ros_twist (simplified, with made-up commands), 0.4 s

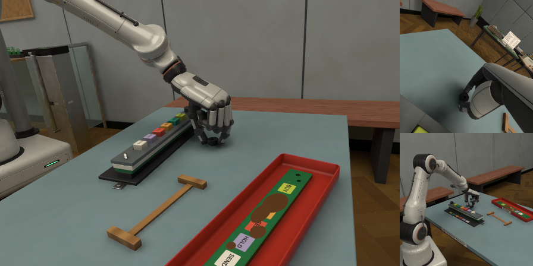R 626 352 870, 0 0 -100, 96 29 0, 13, tips 22 42 176, 22 90 177, 9 62 98, -14 57 87, -30 56 78. Base. Camera 1041 -253 1182, -56 74 -37, 82 57 -9

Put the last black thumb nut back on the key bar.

twist: {linear: {x: 0.000, y: -0.003, z: 0.024}, angular: {x: 0.00, y: 0.00, z: 0.00}}
gripper: {position: 0.000}
thumb: {thumb_x: 0.000, thumb_y: 0.000, thumb_z: 0.000}
index: {index_x: 0.000, index_y: 0.000, index_z: 0.000}
middle: {middle_x: 0.000, middle_y: 0.000, middle_z: -0.012}
ring: {ring_x: 0.001, ring_y: 0.003, ring_z: -0.012}
little: {little_x: -0.002, little_y: 0.003, little_z: -0.007}
cmd_vel: {linear: {x: 0.000, y: 0.000}, angular: {z: 0.000}}
